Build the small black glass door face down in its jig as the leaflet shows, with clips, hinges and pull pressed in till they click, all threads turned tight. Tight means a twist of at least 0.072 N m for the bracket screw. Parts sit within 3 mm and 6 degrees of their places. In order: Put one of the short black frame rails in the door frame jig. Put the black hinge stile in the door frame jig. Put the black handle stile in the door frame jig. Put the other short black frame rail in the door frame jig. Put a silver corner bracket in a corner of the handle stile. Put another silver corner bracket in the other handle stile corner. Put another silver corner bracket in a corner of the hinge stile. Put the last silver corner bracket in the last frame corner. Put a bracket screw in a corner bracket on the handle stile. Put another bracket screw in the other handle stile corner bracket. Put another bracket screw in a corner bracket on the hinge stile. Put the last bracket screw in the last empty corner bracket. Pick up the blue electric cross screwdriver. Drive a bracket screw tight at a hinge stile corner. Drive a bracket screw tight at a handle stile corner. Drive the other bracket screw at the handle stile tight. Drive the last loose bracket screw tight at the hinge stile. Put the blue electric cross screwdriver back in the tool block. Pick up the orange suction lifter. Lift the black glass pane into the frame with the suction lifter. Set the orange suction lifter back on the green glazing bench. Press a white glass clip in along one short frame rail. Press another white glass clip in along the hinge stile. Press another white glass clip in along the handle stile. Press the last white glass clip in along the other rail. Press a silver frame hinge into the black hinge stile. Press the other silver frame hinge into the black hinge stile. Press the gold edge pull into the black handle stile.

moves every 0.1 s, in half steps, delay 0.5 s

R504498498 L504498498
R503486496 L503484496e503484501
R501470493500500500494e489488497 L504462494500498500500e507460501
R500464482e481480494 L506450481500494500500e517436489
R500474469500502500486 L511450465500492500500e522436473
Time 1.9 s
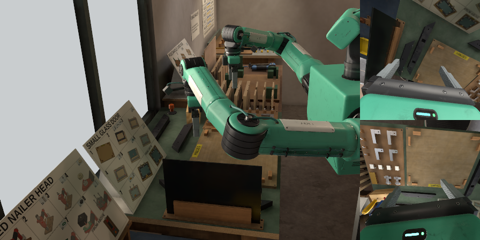C524 R546640646501600499501499400110e616611702 L502645549500600500499500600110e532611463

R495488446500504500500 L516458443501490502500e524458450
R492504423501504502481 L523466417500488500500
R489518403501504502500 L528478396502486499500
R486530388500506500483e434430459 L532484383502482499500e541498396
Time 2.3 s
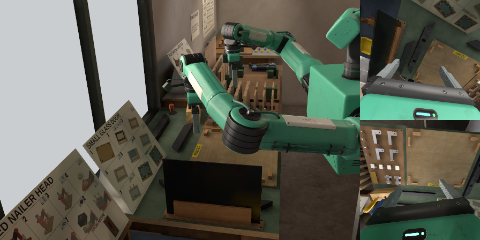C524 R546635645501600499501499400104e614609702 L503639548500600500497500600110e534603461

R486534379500506500500e424424447 L534490377500482500500e552492390
R486536379498506501500e416426437 L536490376499482498500e557496397
R486536379498506501500e410434429 L536492376499482498500e561508399
R486536379498506501500e407442419 L536492376499484498500e565516404
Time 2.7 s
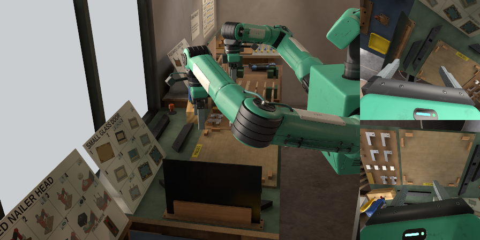C524 R544636631500600500498500400071e606599697 L507632532500600500489500599110e540597447

R485536378498506501500e406450409 L535492374500484500500e572518407
R486536379498506501500e408458403 L535492374500482500500e577516414
R486536379498506501500e411466395 L536492376499482498500e589502419
R485536382498506501500e415474391 L537492378497482499500e589504428
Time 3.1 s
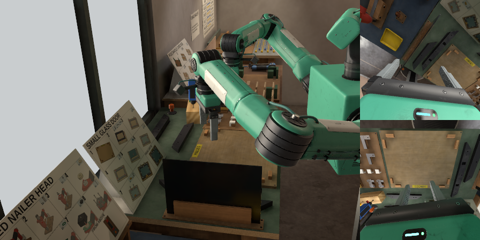C524 R540643606501600500493500400054e589583685 L513630507500600501476499597110e552597424

R485536382498506501500e419482386 L537490378497482499500e585520434
R485536382498506501500e425492383 L535492379500482500500e582532440
R486540384498506501500e434502383 L533492380500484500500e580534446
R486544388498506501500e440510387 L533496384499484498500e577534456
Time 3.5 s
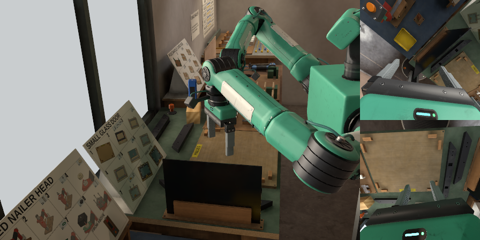C524 R537651581501600500488501401054e570573665 L520629480500600501464499593110e569599405

R487548399499506503500e447518392 L529502402497486499500e564530467
R486550411499506503500e455522402 L522510428498488501500
R488554423498506501500e462528412 L515520454498492501500
R489558434e466532421 L510526475499494498500
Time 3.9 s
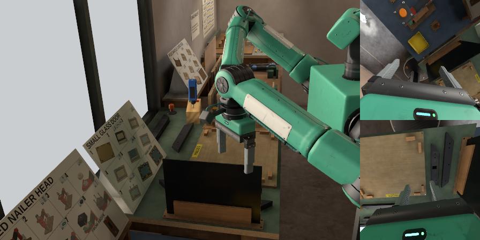C524 R533659556501600501484501401054e554570640 L527628454500600501452499588110e588605391

R492564444498504501500 L504520491
R492566454498504501500 L502508499
R494568467498504501500
R496570479499504503500
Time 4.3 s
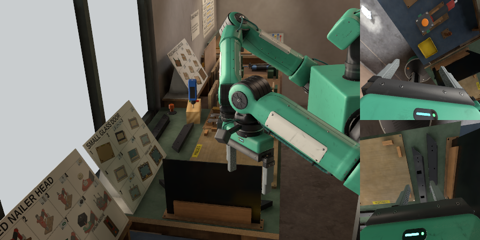C524 R531670536501600501480501402054e545574619 L531630437499600501445499583110e600611385

R499564489499504503500
R503550496e488526477
R501530502e494516488
R501512502e497508495
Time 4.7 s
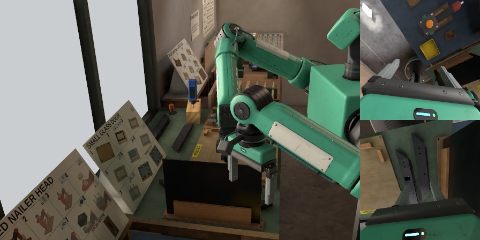C524 R529683527501600501478501403054e540580608 L532633435501600500444500583110e601612384

hold
hold
hold
hold
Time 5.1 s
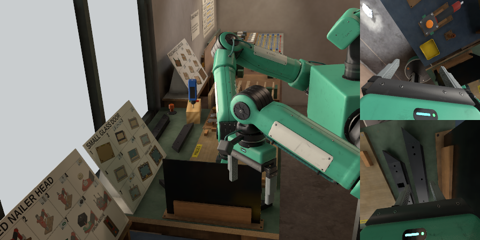C524 R529696524500600500475500403054e536588601 L532633436501600500444500583110e601612384

R504498503 L504496503
R505496504 L505496504
L505496504
hold
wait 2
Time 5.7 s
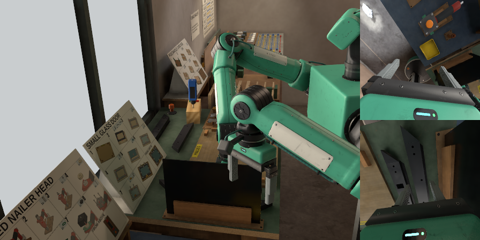C524 R528696524500600500475500403054e536588601 L532633436501600500444500583110e601612384

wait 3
R499522503
R498542505497500499500
R500548504
R499540503
R503534501
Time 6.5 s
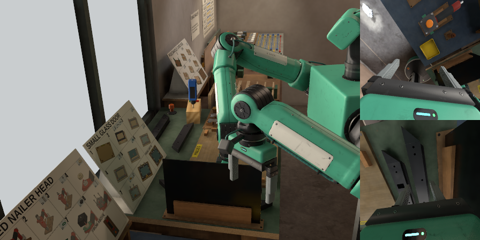C524 R529696525500600500475500403054e537588601 L532633436501600500444500583110e601612384

R503528501
R501516502
hold
hold
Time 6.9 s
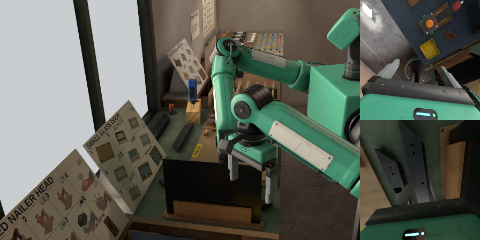C524 R528705525501600499476500403054e534594600 L532633436501600500444500583110e601612385

R503498501500500500460
R503498501500500500460
R503498501500500500460
hold
